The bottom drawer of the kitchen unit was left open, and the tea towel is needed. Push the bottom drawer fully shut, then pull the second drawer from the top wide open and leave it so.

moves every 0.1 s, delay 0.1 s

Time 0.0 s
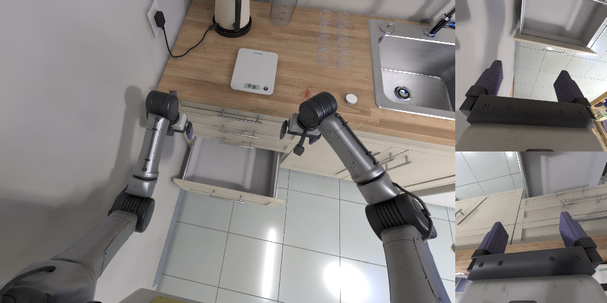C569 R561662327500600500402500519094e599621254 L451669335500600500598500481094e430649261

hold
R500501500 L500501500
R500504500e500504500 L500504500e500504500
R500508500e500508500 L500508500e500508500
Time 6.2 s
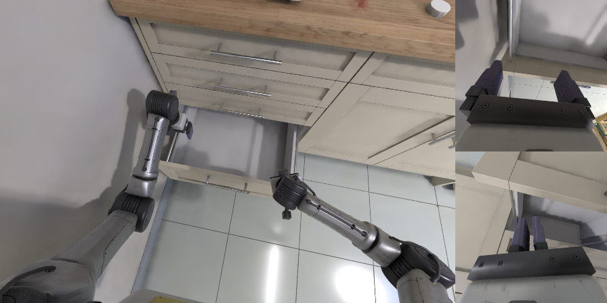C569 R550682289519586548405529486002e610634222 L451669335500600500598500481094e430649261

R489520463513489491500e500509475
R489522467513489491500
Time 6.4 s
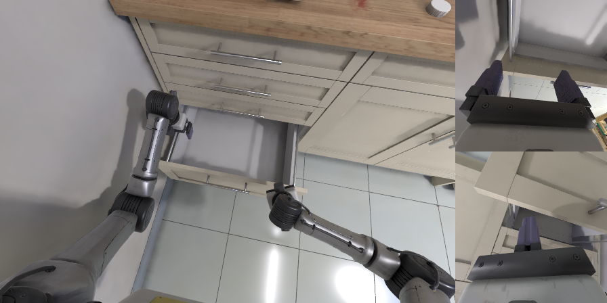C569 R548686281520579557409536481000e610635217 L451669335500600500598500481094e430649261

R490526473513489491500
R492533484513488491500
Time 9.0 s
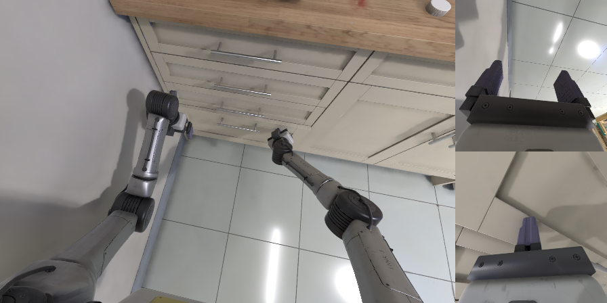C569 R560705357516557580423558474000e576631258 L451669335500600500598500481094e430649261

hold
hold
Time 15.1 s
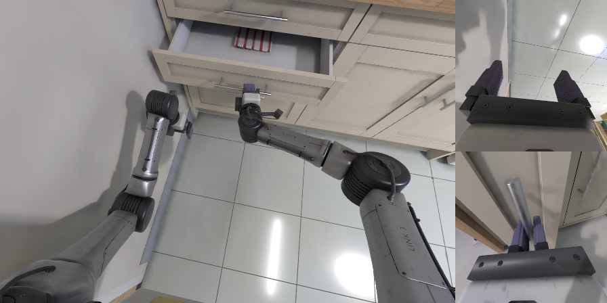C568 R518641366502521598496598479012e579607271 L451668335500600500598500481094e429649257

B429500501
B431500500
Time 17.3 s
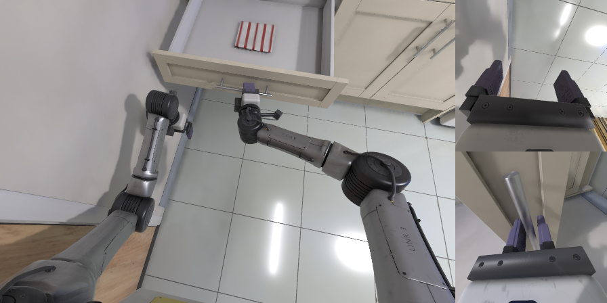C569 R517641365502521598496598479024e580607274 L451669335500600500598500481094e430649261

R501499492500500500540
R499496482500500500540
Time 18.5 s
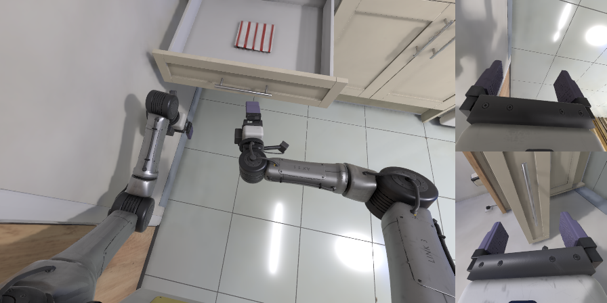C569 R517634333502521598496598479094e593610267 L451669335500600500598500481094e430649261

hold
hold
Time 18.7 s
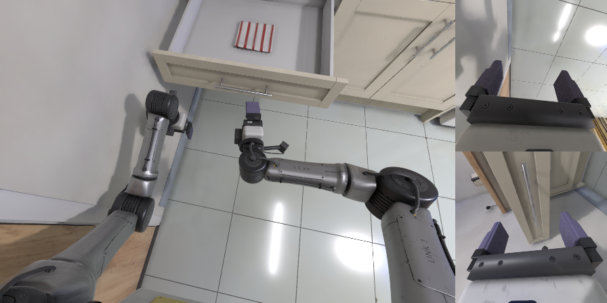C569 R517634333502521598496598479094e593610267 L451669335500600500598500481094e430649261

hold
hold
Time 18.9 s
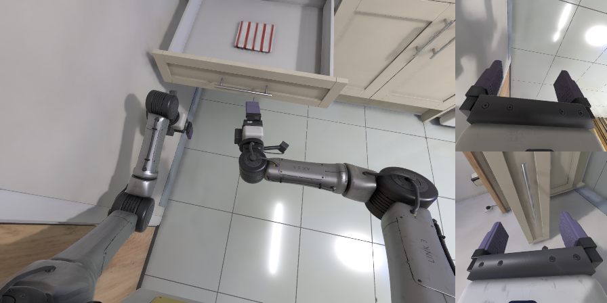C569 R517634333502521598496598479094e593610267 L451669335500600500598500481094e430649261

hold
hold
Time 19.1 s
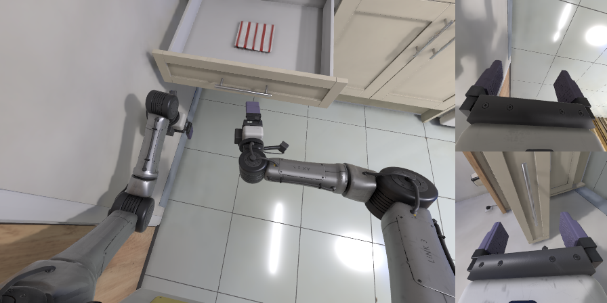C569 R516634333502521598496598480094e593610267 L451669335500600500598500481094e430649261

hold
hold
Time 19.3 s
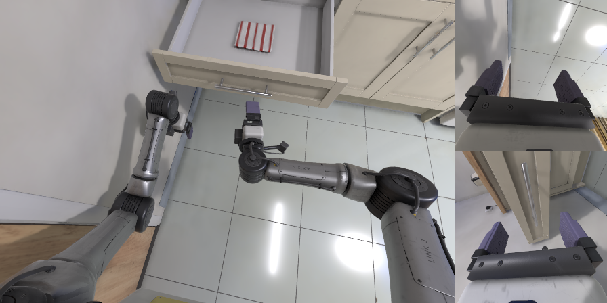C569 R516634333502521598496598480094e593610267 L451669335500600500598500481094e430649261

done
